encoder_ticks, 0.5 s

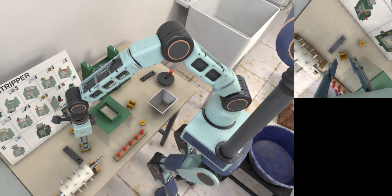R joints -42 46 13 86 -12 50 -2, 384 443 840, 0 0 -100, 88 -47 -1, 45. Torso joints 319. Base. Camera -7 683 1749, 31 -52 -80, -75 -64 13
1567,2571,2199,3023,1911,2614,2023,45,319,0,0,2048

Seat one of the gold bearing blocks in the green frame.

1560,2625,2189,3020,1900,2563,2029,45,319,0,0,2048
